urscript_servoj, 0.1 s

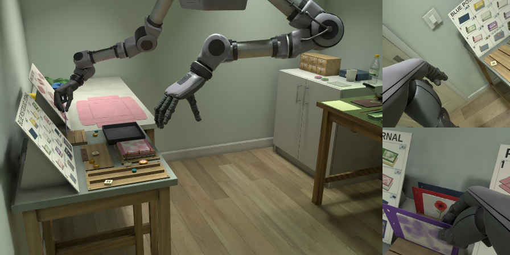R joints 14 29 60 76 -49 -28, 518 -410 124, 6 50 -86, 100 0 6, 0, tips 15 40 124, 21 54 126, 5 53 125, -12 42 56, -28 39 51. L joints -56 26 143 -1 -51 26, 217 314 266, 0 0 -100, -100 0 0, 96, tips 15 12 123, 26 -105 124, 5 -106 125, -16 -106 122, -40 -102 103. Torso joints 784. Base. Camera 519 1261 595, -32 -89 -33, -94 34 0
servoj([0.2451, 0.5110, 1.0406, 1.3181, -0.8596, -0.4844]) # right
rq_move(255) # right
set_thumb([0.015, 0.040, 0.124]) # right
set_index([0.021, 0.054, 0.126]) # right
set_middle([0.005, 0.053, 0.125]) # right
set_ring([-0.012, 0.042, 0.056]) # right
set_little([-0.028, 0.039, 0.051]) # right
servoj([-0.9687, 0.4465, 2.4984, -0.0240, -0.8884, 0.4614]) # left
rq_move(0) # left
set_thumb([0.015, 0.012, 0.123]) # left
set_index([0.026, -0.105, 0.124]) # left
set_middle([0.005, -0.106, 0.125]) # left
set_ring([-0.016, -0.106, 0.122]) # left
set_little([-0.040, -0.102, 0.103]) # left
set_torso([0.784])
set_base([0.000, 0.000, 0.0000])

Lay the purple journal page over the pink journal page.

servoj([0.1642, 0.5602, 1.2444, 1.2702, -0.8793, -0.3103]) # right
set_thumb([0.018, 0.066, 0.112]) # right
set_index([0.020, 0.038, 0.119]) # right
set_middle([0.005, 0.041, 0.119]) # right
set_little([-0.027, 0.039, 0.052]) # right
